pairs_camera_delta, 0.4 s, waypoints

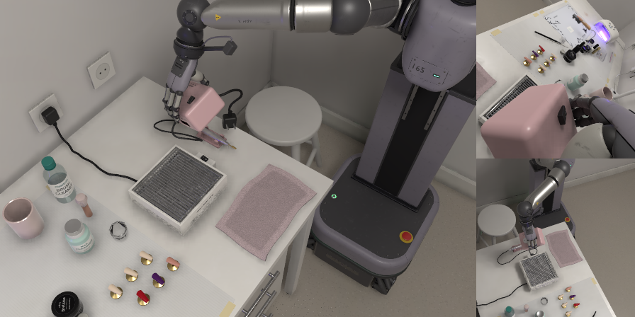R -100 -132 1060, 23 45 86, -65 73 -21, 81, tips 12 -3 104, 18 98 97, 3 94 104, -11 94 100. Camera 1029, -1 -60 -80

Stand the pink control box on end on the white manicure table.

position x=+44 y=+35 z=+4 rotation rx=-3.5 ry=+5.4 rz=-10.6 grip=-9 thumb thumb_x=-3 thumb_y=+34 thumb_z=-2 index index_x=+0 index_y=-16 index_z=+5 middle middle_x=+1 middle_y=-23 middle_z=+2 ring ring_x=+1 ring_y=-11 ring_z=+3
